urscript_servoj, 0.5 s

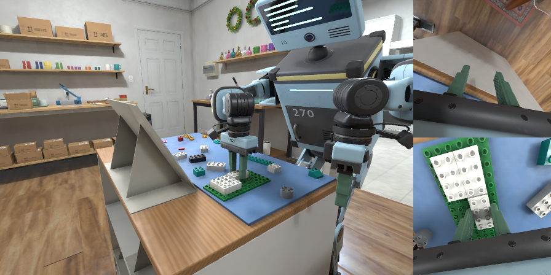R joints 112 7 -81 71 -103 94 64, 575 -5 39, 0 -1 -100, -3 -100 1, 30. L joints 126 50 -97 100 -89 85 -27, 539 272 68, 1 0 -100, 97 23 1, 45. Torso joints 319. Base. Camera 1013 414 304, -59 -77 -24, -79 61 -2
servoj([1.9535, 0.1177, -1.4063, 1.2328, -1.7995, 1.6477, 1.1211]) # right
rq_move(185) # right
servoj([2.2048, 0.8664, -1.6993, 1.7379, -1.5487, 1.4767, -0.4733]) # left
rq_move(150) # left
set_torso([0.319])
set_base([0.000, 0.000, 0.0000])

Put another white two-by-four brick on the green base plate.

servoj([1.9295, 0.1170, -1.4202, 1.2232, -1.8160, 1.6216, 1.1143]) # right
rq_move(254) # right
servoj([2.2040, 0.8643, -1.6993, 1.7329, -1.5478, 1.4769, -0.4762]) # left
